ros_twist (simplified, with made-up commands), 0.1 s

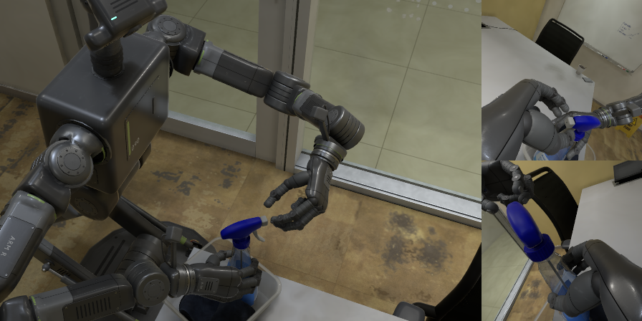R 404 -179 902, 9 84 -53, 100 -10 0, 42, tips 15 21 124, 21 75 125, 4 81 125, -12 83 122, -27 75 109. L 459 -132 1037, -69 -58 -44, -65 76 1, 28, tips 15 -25 124, 24 -68 126, 6 -68 125, -10 -40 66, -22 -38 59. Camera 646 -774 1939, -25 62 -75, 93 37 0

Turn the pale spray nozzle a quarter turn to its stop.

right_twist: {linear: {x: 0.000, y: 0.000, z: 0.000}, angular: {x: 0.00, y: 0.00, z: 0.00}}
right_gripper: {position: 0.028}
right_thumb: {thumb_x: 0.000, thumb_y: 0.000, thumb_z: 0.000}
right_index: {index_x: 0.000, index_y: 0.000, index_z: 0.000}
right_middle: {middle_x: 0.000, middle_y: 0.000, middle_z: 0.000}
right_ring: {ring_x: 0.000, ring_y: 0.000, ring_z: 0.000}
right_little: {little_x: 0.000, little_y: 0.000, little_z: 0.000}
left_twist: {linear: {x: -0.031, y: -0.023, z: -0.021}, angular: {x: 0.00, y: 0.00, z: 0.00}}
left_gripper: {position: 0.021}
left_thumb: {thumb_x: 0.000, thumb_y: -0.011, thumb_z: 0.000}
left_index: {index_x: 0.000, index_y: 0.017, index_z: 0.000}
left_middle: {middle_x: 0.000, middle_y: 0.017, middle_z: 0.000}
left_ring: {ring_x: 0.000, ring_y: 0.000, ring_z: 0.000}
left_little: {little_x: 0.000, little_y: 0.000, little_z: 0.000}
